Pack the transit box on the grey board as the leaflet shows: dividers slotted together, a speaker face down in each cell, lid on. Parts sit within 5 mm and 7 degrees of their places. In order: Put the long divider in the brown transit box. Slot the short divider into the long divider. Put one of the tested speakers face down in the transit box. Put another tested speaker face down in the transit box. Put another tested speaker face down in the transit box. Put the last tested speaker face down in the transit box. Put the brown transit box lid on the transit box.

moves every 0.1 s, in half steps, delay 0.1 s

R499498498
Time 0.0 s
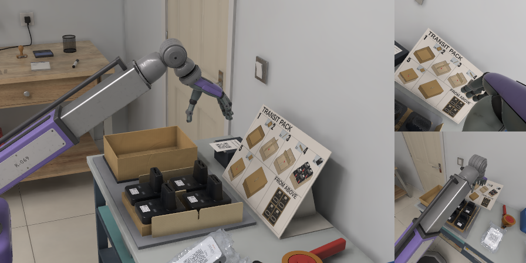C523 R514652629500600500595500532093t515490622i521603619m504605623r487605619l472601598e469615614

R499496498
R497488499e500490500
R497476499e497476499
R497464499e500466500
R499454498e501456497
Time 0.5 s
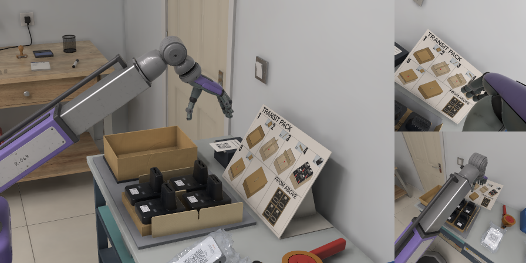C523 R514649629500600500595500532093t515490622i521603619m504605623r487605619l472601598e469613614

R499444498e501446502
R499444498e501446497
R497446499e499448498
R497454499e500456500
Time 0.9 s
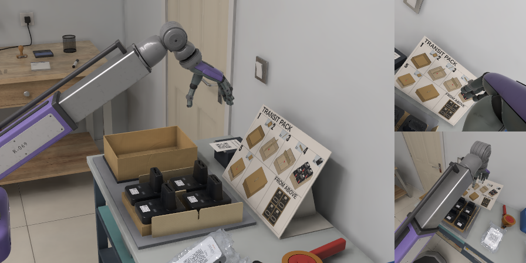C523 R515637629500600500595500532093t515490622i521603619m504605623r487605619l472601598e469600614

R497454499e500456500
R499454498e500456500
R499460498e502462499
R499460498e500462500
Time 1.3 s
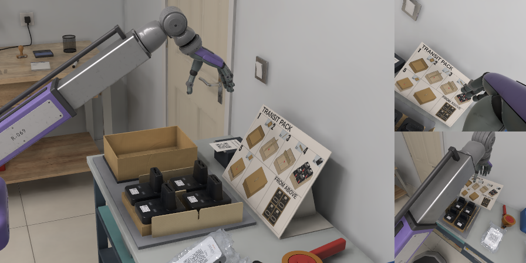C523 R515629629500600500595500532093t515490622i521603619m504605623r487605619l472601598e469593614

R497466499e500468500
R497466499e500468500
R497458499e499460498
R499454496e500456500
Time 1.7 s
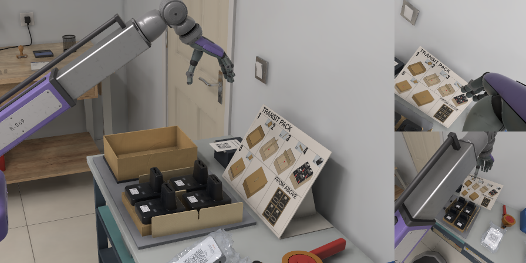C523 R515621629500600500595500532093t515490622i521603619m504605623r487605619l472601598e469584614

R499458496e501460497
R499460498e500460500
R497454499e500456500
R497450499e500452500
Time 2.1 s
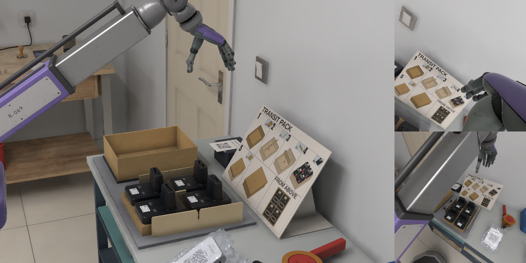C523 R515613629500600500595500532093t515490622i521603619m504605623r487605619l472601598e469577614

R497454499e500456500
R499466498e500466500
R499476498e500476500
hold
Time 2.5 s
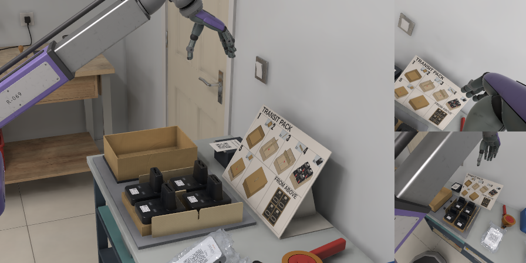C523 R515604629500600500595500532093t515490622i521603619m504605623r487605619l472601598e469567614

hold
hold
hold
hold
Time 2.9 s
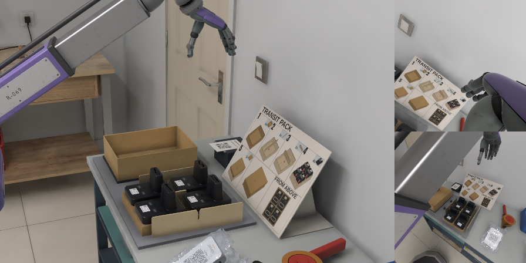C523 R515603629500600500595500532093t515490622i521603619m504605623r487605619l472601598e469567614

hold
B498505500
B493515500
R494496502 B487527500
B482538500
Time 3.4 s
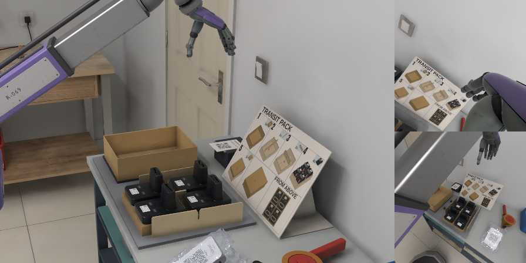C523 R513604631500600500595500532093t515490622i521603619m504605623r487605619l472601598e467567616

B479546500
B477550500
B477551500
B478548500
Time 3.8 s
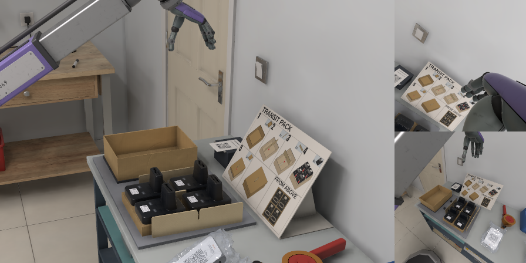C523 R499603646500600500595500532093t515490622i521603619m504605623r487605619l472601598e453567630

B481543499
B485533500
B490521500
hold
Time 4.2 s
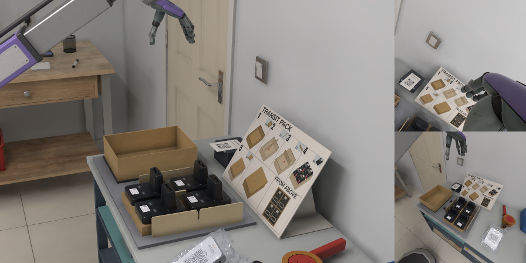C523 R485603661500600500595500532093t515490622i521603619m504605623r487605619l472601598e440567644

hold
hold
hold
hold
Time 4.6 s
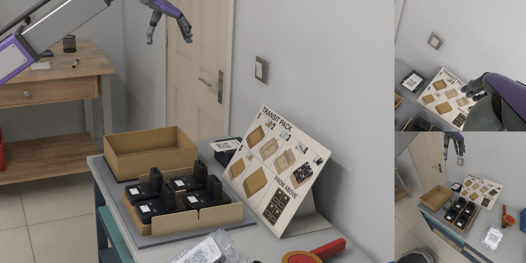C523 R484603662500600500595500532093t515490622i521603619m504605623r487605619l472601598e438567646

hold
hold
hold
Rr500498501
Ri501500500m501500500r500479503l500492504
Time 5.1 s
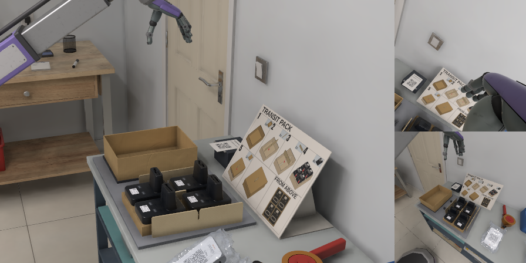C523 R484603662500600500595500532093t515490622i521603619m504605623r487605619l472601598e438567646

Ri502500500m502500500r500454495l502470507
Ri502500500r503437471l507443492
Rr504452462l509444472
Rr503477470l509467471
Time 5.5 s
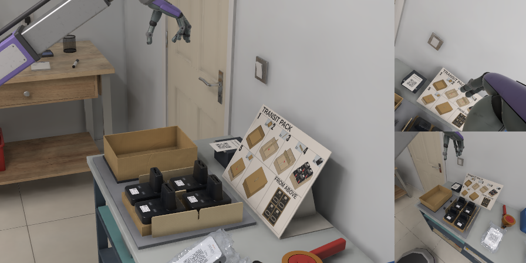C523 R484603662500600500595500532093t515490622i523603619m506605623r489546605l474554601e438567646

Rr501492482l504488479
hold
R499500498t500502500i500498501m500498500r500498494l502498495
R500506496500502500500t500506500i500495502m500494500
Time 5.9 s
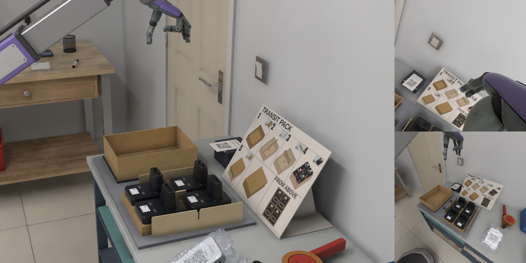C523 R484603662500600500595500532093t515490622i523603619m506605623r491532580l481533573e438567646

R503514490500506500500t500509500i500493502m500491500
R508530482500512500500t500510500i500491502m500490500
R513546473500518500500t500510500i500490502m500490500
R518568463500526500500t500511500m500490500
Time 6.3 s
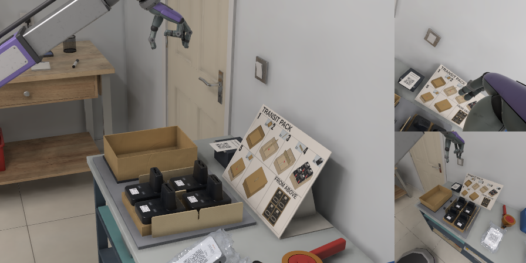C523 R486608659500600500597500526079t515501622i523594622m506594623r491531579l482532571e439570646

R522582457500532500500t500511500i500492501m500489500
R526590451499536498500t500509500i500491501m501489500
R528592451499536498500t500506500i500490500m501489500
R526594451499536498500t500505500i500490500m500489500
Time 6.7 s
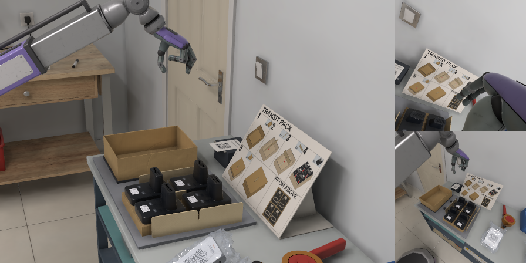C523 R492628649500600500600500500051t515514622i523581623m507579623r491531579l482532571e441589643

R528596451500536500500t500505500i500491500m500495500
R528596451500538500500t500506500i500495500m500495500
R528596451497538499500t500507500i500495500m500496500
R528596451497536499500t500507500i500496500
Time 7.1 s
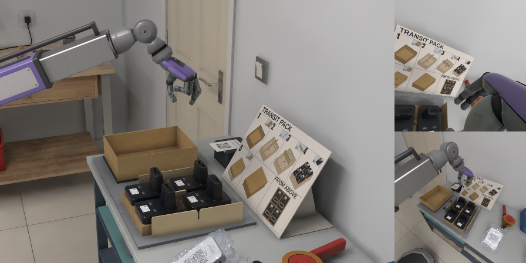C523 R497646641499600501597501477038t515520622i523573623m507572623r491531579l482532571e445602641

R528596451499536498500t500502499i500494499m500495499l501500499
R528596451500538500500t501513496i499490498m500491497r500499496l501500497
R528596451500538500500t499502500i501500500m500501500r500500499l501501500
R528596451497536499500t500506499i500499500m500499500r500500499l501500500
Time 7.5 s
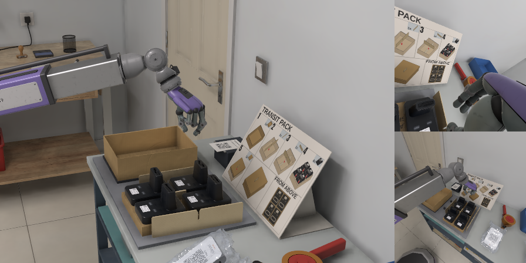C523 R503666631499600501588501452020t516529620i523564622m506564621r491531577l482532569e452619638

R528596449497536499500t499496502i501505501m500505502r500500501l500501502
R528596451499538498500
R528596451500538500500
R527592453500536500500m500501500
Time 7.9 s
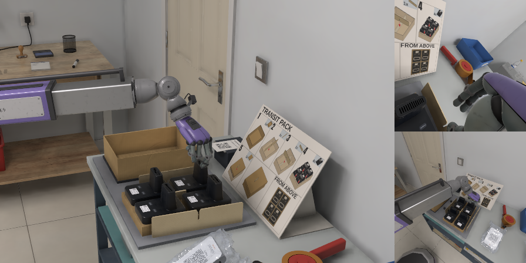C523 R510689619500600501570501428027t515527622i524569623m506569623r491531578l481532571e463641635

R526584456498532501500t500499500l501500500
R520570462497528499500
R515554473499522498500
R508536482500514500500
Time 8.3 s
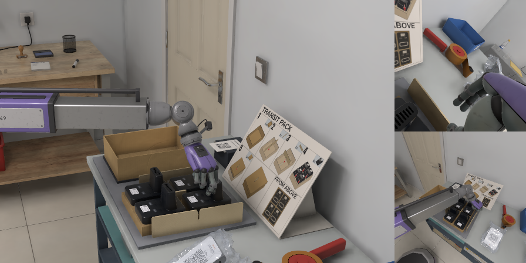C523 R515704612500600500555500416028t515526622i524569623m506569623r491531578l481532570e470652632

R505518490500508500500
R500506494
hold
R497498499
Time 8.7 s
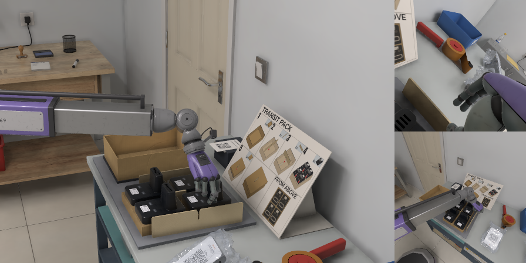C523 R516708610500600500550500414028t515526622i524569623m506569623r491531578l481532570e473656631

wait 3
R497496499
R496496500
R496496500
hold
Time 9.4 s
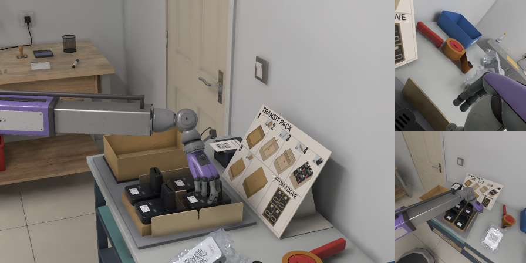C523 R515708610500600500550500414028t515526622i524569623m506569623r491531578l481532570e473656631

hold
Rt500501500m500499500
R499504498t500503500i500499500
R499512498t501507498i499497499m500496499r500500498l501500499
R499526496t500501500i500499500m500499500r500500499l501500500
R499536496i500499500
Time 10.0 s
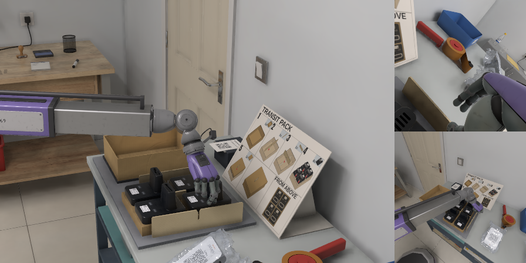C523 R516709610500600500550500414024t515529622i524568623m506568623r491531578l482532570e473657631

R499542496
R497542499
R497532499
R497520499
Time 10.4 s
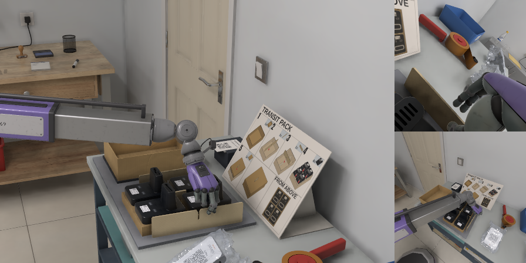C523 R516718610500600500550500414024t515528622i524567623m506567623r491531578l482532570e473665631

hold
hold
hold
Rt502517498i498493499m497492500
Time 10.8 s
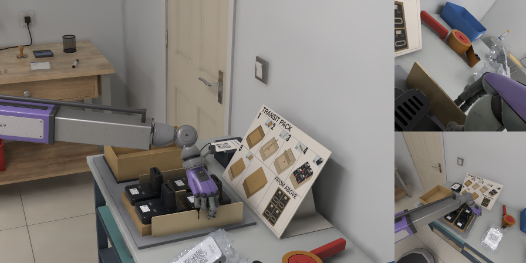C523 R515720609500600500550500414024t515528622i524567623m506567623r491531578l482532570e473667631

Ri498491499m497491499
Ri498491498m499490498
Ri499489497m500489497
Rt501504498i499487495
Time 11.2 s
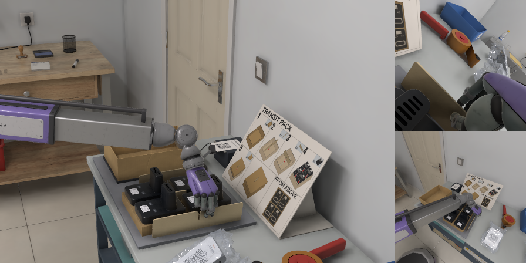C523 R515720609500600500550500414000t517542621i522558621m504556622r491531578l482532570e473667631

Rt501507497i499488496m501490496
Rt501512494i499489496m501488494
Rt501517492m501488493
Ri499490496m501487492
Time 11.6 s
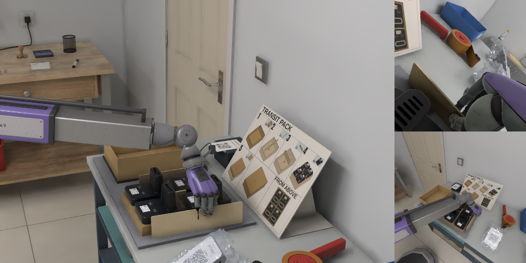C523 R515720609500600500550500414000t517540621i521554620m503550620r491531578l482532570e473667631

hold
hold
R499488498
R498476501
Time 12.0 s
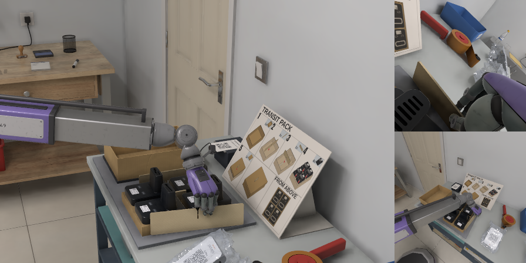C523 R515720609500600500550500414000t517540621i521554620m505550620r491531578l482532570e473667631

R498454501
R497436499
R499412498
R497398499498500501500
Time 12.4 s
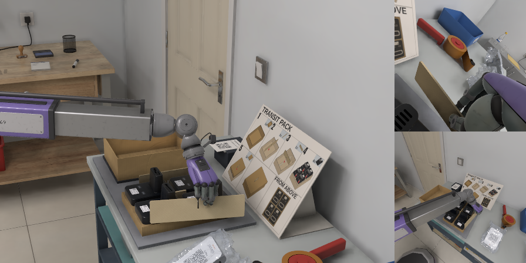C523 R515710609500600500550500414000t518540621i521554620m505549619r491531578l482532570e473660631

R496386501
R495390508
R490406523
R483426539
